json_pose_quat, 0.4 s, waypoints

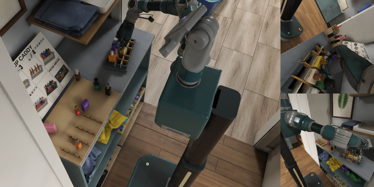R 464 -451 103, 31 9 -95, -20 98 3, 19, tips 14 30 124, 23 64 125, 6 63 126, -10 43 56, -22 42 51. Base. Camera 42 571 1321, 15 -52 -84, -93 -36 6
{"arm": {"position": [0.464, -0.451, 0.103], "rotation": [0.161, -0.096, 0.982, 0.031], "gripper": 0.019, "thumb": [0.014, 0.030, 0.124], "index": [0.023, 0.064, 0.125], "middle": [0.006, 0.063, 0.126], "ring": [-0.010, 0.043, 0.056], "little": [-0.022, 0.042, 0.051]}, "base": [0.000, 0.000, 0.000]}

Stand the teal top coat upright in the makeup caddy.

{"arm": {"position": [0.469, -0.412, 0.163], "rotation": [0.169, -0.036, 0.985, 0.018], "gripper": 0.031, "thumb": [0.015, 0.024, 0.124], "index": [0.023, 0.069, 0.125], "middle": [0.006, 0.069, 0.126], "ring": [-0.010, 0.040, 0.062], "little": [-0.021, 0.039, 0.057]}}
